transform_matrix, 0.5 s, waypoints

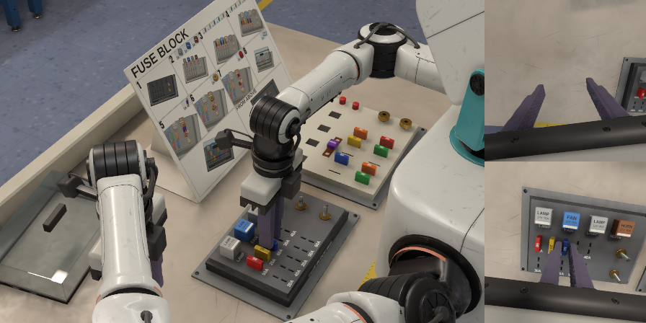R 376 41 44, 0 0 -100, 12 -99 0, 15. L 391 334 146, 0 -1 -100, 32 -95 0, 80. Base. Camera -100 726 953, 46 -59 -66, -79 -62 0
right matrix: 0.992 0.125 0.001 0.376 0.125 -0.992 0.003 0.041 0.002 -0.003 -1.000 0.044; gripper: 0.015
left matrix: 0.948 0.317 -0.002 0.391 0.317 -0.948 -0.005 0.334 -0.003 0.004 -1.000 0.146; gripper: 0.080
base: 0.000 0.000 0.000

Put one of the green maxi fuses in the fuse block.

right matrix: 0.992 0.125 0.001 0.366 0.125 -0.992 0.003 -0.025 0.002 -0.003 -1.000 0.092; gripper: 0.020
left matrix: 0.948 0.317 -0.001 0.391 0.317 -0.948 -0.005 0.334 -0.003 0.005 -1.000 0.146
